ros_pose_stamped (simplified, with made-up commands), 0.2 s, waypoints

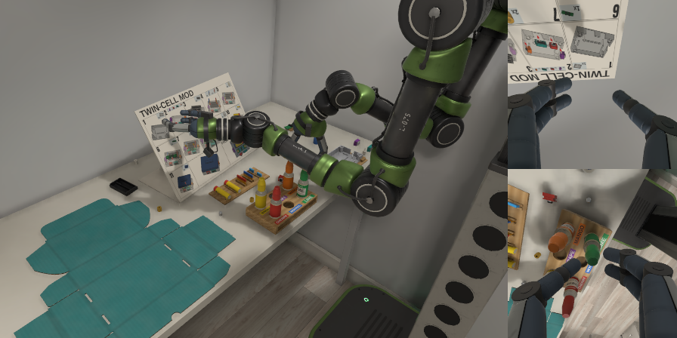R 361 133 972, -3 1 -100, -87 -49 2, 28, tips 0 -23 145, 12 22 146, -12 22 146. L 657 363 1076, 98 14 -11, -12 98 14, 50, tips 0 34 145, 12 -33 147, -12 -33 146. Base. Camera -121 891 1545, 55 -61 -57, -73 -69 3
right_pose: {position: {x: 0.3605, y: 0.1335, z: 0.9720}, orientation: {x: 0.863, y: -0.505, z: -0.015, w: 0.005}}
right_gripper: {position: 0.0277}
right_thumb: {thumb_x: 0.0000, thumb_y: -0.0228, thumb_z: 0.1453}
right_index: {index_x: 0.0115, index_y: 0.0216, index_z: 0.1463}
right_middle: {middle_x: -0.0115, middle_y: 0.0224, middle_z: 0.1464}
left_pose: {position: {x: 0.6566, y: 0.3627, z: 1.0757}, orientation: {x: 0.002, y: 0.744, z: 0.094, w: 0.662}}
left_gripper: {position: 0.0500}
left_thumb: {thumb_x: 0.0000, thumb_y: 0.0340, thumb_z: 0.1453}
left_index: {index_x: 0.0115, index_y: -0.0331, index_z: 0.1468}
left_middle: {middle_x: -0.0115, middle_y: -0.0332, middle_z: 0.1465}
base: {forward: 0.0000, left: 0.0000, turn_left: 0.000}

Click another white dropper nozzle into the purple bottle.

right_pose: {position: {x: 0.3734, y: 0.0906, z: 1.0020}, orientation: {x: 0.833, y: -0.553, z: -0.016, w: 0.005}}
right_gripper: {position: 0.0283}
right_thumb: {thumb_x: 0.0000, thumb_y: -0.0235, thumb_z: 0.1453}
right_index: {index_x: 0.0115, index_y: 0.0222, index_z: 0.1464}
right_middle: {middle_x: -0.0115, middle_y: 0.0220, middle_z: 0.1464}
left_pose: {position: {x: 0.6472, y: 0.2851, z: 1.0557}, orientation: {x: 0.105, y: 0.762, z: 0.009, w: 0.638}}
left_gripper: {position: 0.0503}
left_thumb: {thumb_x: 0.0000, thumb_y: 0.0342, thumb_z: 0.1454}
left_index: {index_x: 0.0115, index_y: -0.0331, index_z: 0.1469}
left_middle: {middle_x: -0.0115, middle_y: -0.0342, middle_z: 0.1465}
base: {forward: -0.0001, left: -0.0005, turn_left: 0.000}
